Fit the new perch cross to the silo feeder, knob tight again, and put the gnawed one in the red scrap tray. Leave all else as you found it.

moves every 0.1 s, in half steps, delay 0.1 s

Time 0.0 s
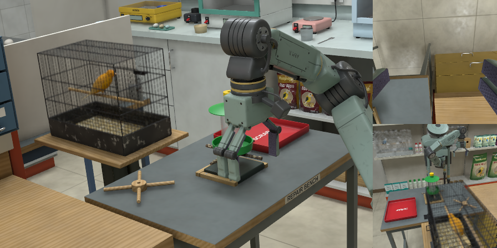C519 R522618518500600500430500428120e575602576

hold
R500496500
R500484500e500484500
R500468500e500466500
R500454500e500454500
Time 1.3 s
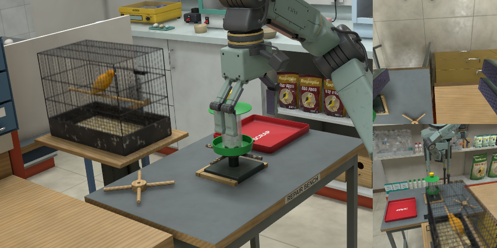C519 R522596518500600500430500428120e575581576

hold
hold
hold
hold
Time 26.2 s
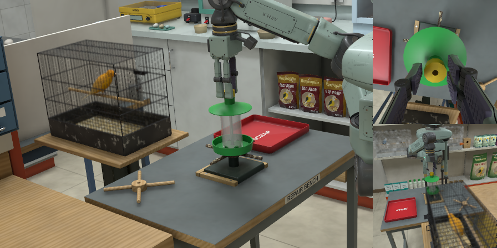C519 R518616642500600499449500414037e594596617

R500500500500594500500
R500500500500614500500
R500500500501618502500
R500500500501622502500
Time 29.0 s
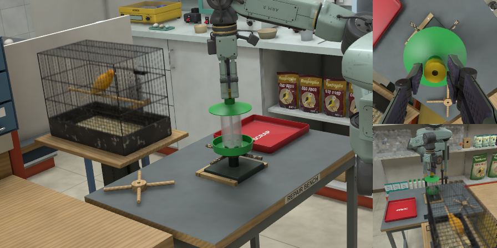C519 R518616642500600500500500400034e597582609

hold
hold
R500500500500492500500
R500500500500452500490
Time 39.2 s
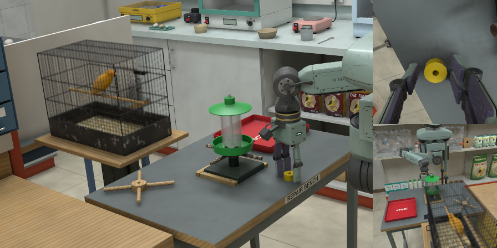C519 R554671624500600500452500588046e641605603

R501446502500500503536
R502418509495506512500
R500402518486514527500
R494406534477524550500
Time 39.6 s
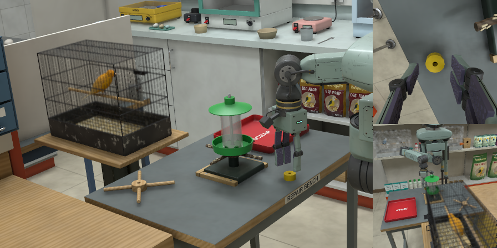C519 R554661625496600499453499588050e643602600

R486422548471528571500
R468436558468526586500
R449448561470520592500
R433462558473512590500
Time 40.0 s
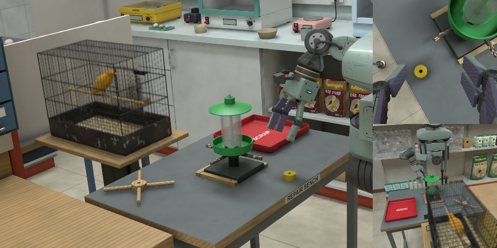C519 R550643634450585485470499595082e653619597

R430474553476506584500
R441484541482504567500
R459492526489502543500
R479496512495500522500
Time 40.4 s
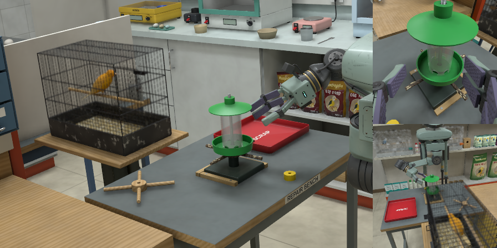C519 R537637645411540478476500597082e649649600

hold
hold
hold
R481508495e498500501
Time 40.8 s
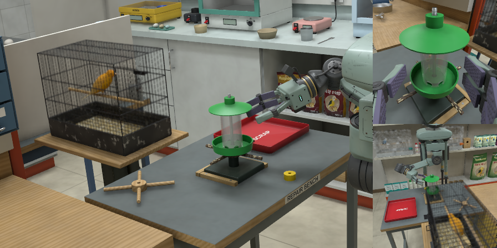C519 R534636647408531477476500597082e647655600

R461518488e492502506
R445524483e485508510
R440526484e480508514
R446524488
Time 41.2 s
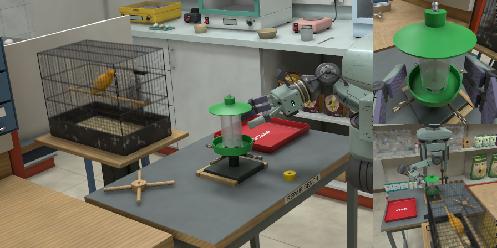C519 R527639644408531477476500597082e645655602

R457518489
R476510494
hold
hold
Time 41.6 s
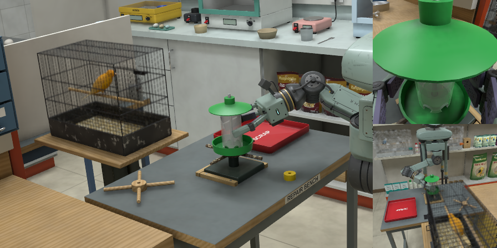C519 R518643642408531477476500597082e641656604

R501498502500502500471
hold
R500500500
hold
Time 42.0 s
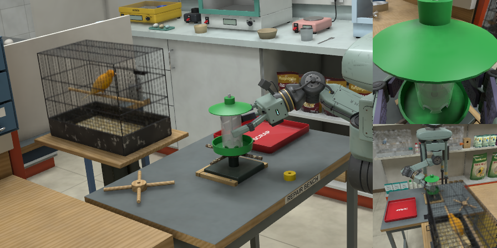C519 R518643642408531478477500597077e642656604

hold
hold
hold
hold
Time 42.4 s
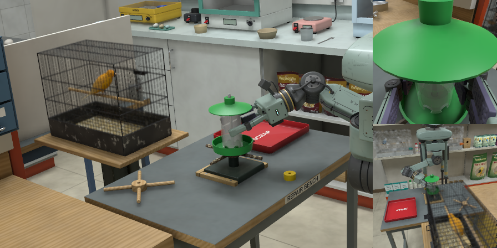C519 R518643642408531478477500597054e642656604

R500474500
R500442500
R502404499
R502382499
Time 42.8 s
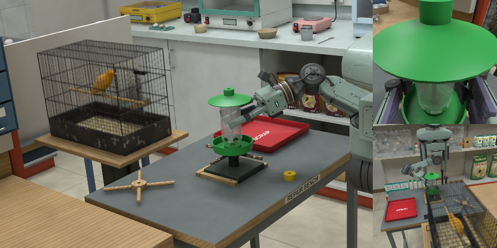C519 R518635642408531478477500597054e641653605

R500366500
R499372498
R500400500e487434513
R500432500
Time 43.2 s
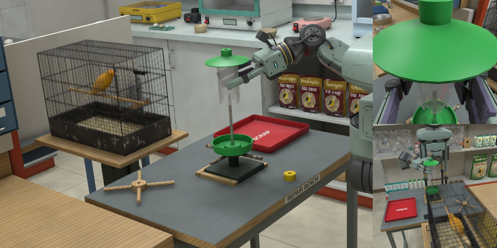C519 R518608642408532478476500597054e638637610

R500464500
R500488500
hold
hold
R520502509500506503500
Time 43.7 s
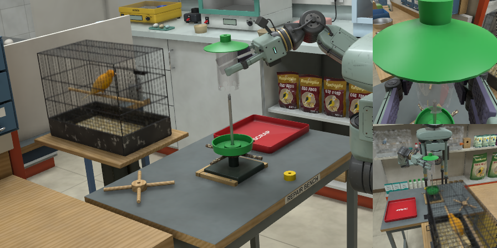C519 R518602642408531478477500597054e637630611

R546502521500516503500
R582508536500528500500
R602518545500534500500
R609540547500534500500
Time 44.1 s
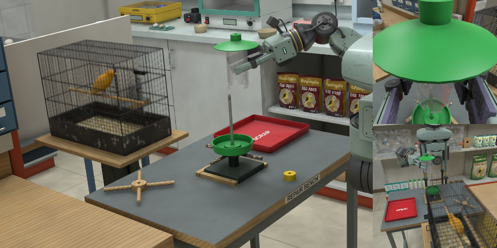C519 R528603647405530489488500599054e645632605

R602564545500530500500e566536430
R594584542500526500500e553550433
R585592536500522500500
R579602536499520498500
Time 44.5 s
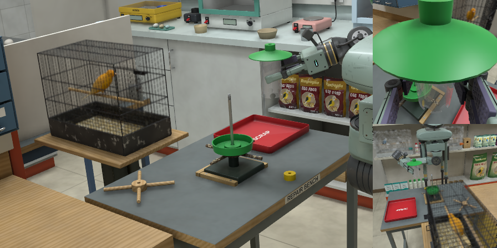C519 R550615656405530510511500599054e660641590

R574610533499518498500
R561614527502514499500
R546616521502510499500
R530614514499508498500
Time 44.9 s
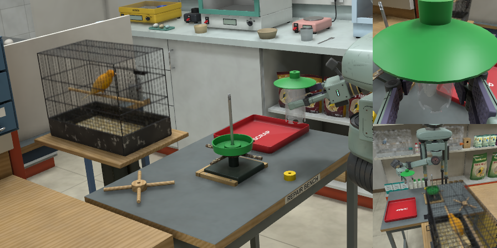C519 R566638663407530523524500597054e664657578

R516602507
R507574502e496532480
R503542500500500497527
R500518500
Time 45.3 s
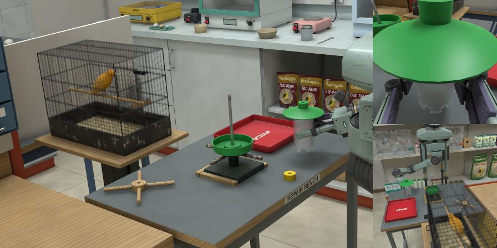C519 R570659665408530526528500596054e663669571

R500506500
hold
hold
hold
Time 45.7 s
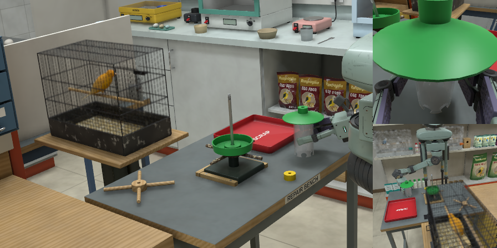C519 R570662665409531526528500596075e663670571

hold
hold
Re494510499
Re486524501
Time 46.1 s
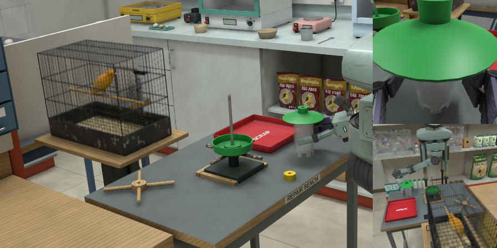C519 R570662665409531526528500596081e663670571

Re480534504
R504498499e483532501
R523490494e495516491
R548478486
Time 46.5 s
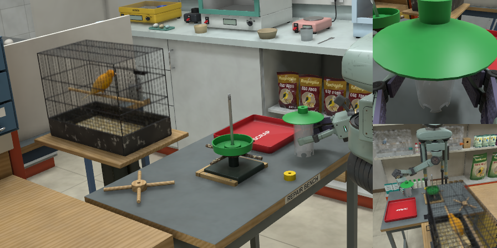C519 R571662665409531526528500596081e659676571

R576464479
R582454474497502497460
R556442474495506488460e532454482
R518428475492510475460e531432506
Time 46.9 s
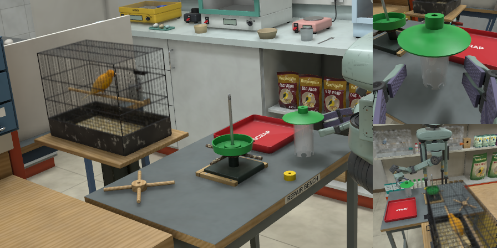C519 R586653660410533528529500596080e663673566

R478414477487516462460e534382529
R451408478482520453460e526330551
R421418477473522445463e492320587
R400438479467524442500e444344624
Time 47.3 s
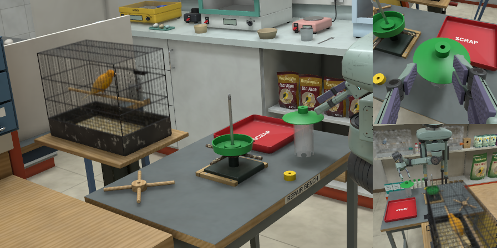C519 R580635655428562532541500591048e670649570

R386474488465522446500e410356629
R378510494465520451500
R377534498464516457500
R382544499465514461500
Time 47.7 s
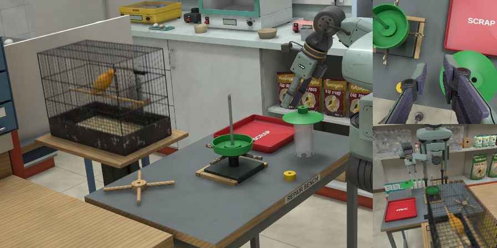C519 R555632653463591520555504583024e653616596

R387546498466512466500
R391542500469510469500
R416532499475508476500
R445522499483506486500
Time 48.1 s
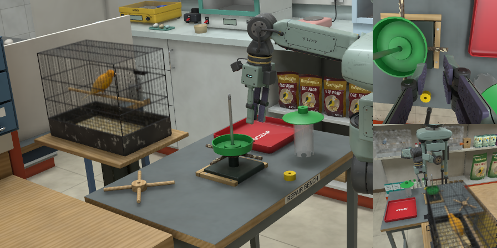C519 R532641653489599498564509577024e621603614

R476512499493502495500
R493504498499500498500
R500500500
hold
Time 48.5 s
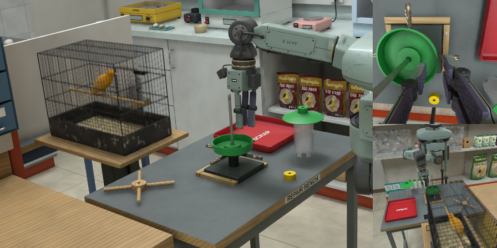C519 R527643652494600493566509575024e609602617

R501504502
R501520502
R498538501
R498546501
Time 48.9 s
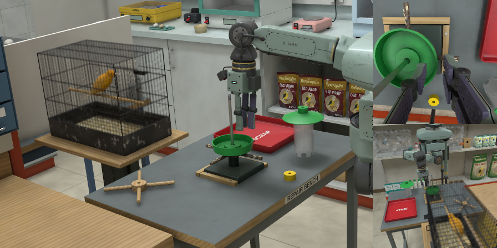C519 R527646652494600493565509575024e610603618

R500542500
R502526499
R500510500
hold
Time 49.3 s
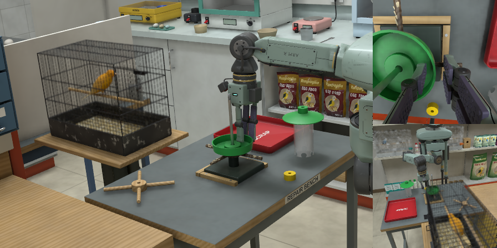C519 R527653652494600493566509575024e611607618

R500498500500500500476
hold
R500500500
hold
hold
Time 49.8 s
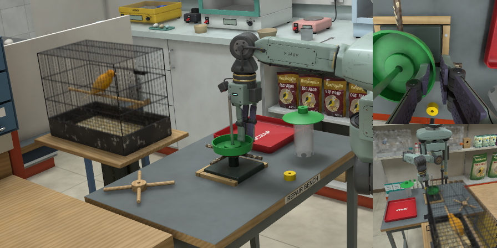C519 R527653653494600493566509575011e611607618

hold
hold
hold
hold
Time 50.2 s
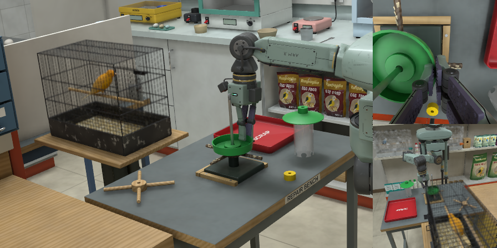C519 R527653653494600493566509575002e611607619

hold
R500474500
R500444500
R500408500
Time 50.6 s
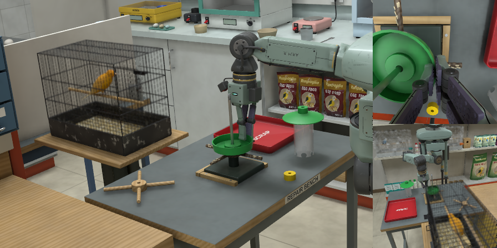C519 R527651653494600493565510575002e611606618

R500382500
R500370500
R500370500
R500392497500500500500
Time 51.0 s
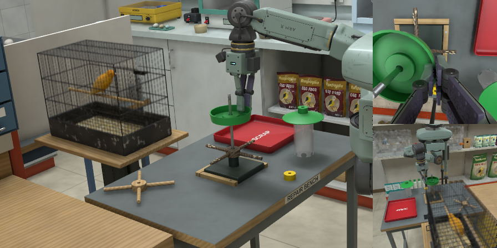C519 R527628653493600493565510575002e606595615

R500424490
R505462465
R509490433
R514500398
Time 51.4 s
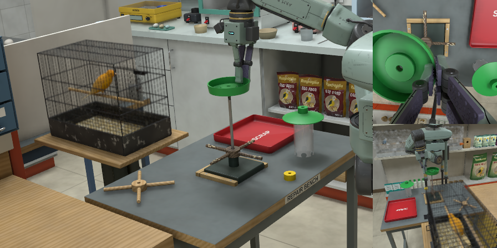C519 R527611649493600493565510575002e602587612

R516506375
R517516367e558508486
R518532374e547532503
R514566395e542546510
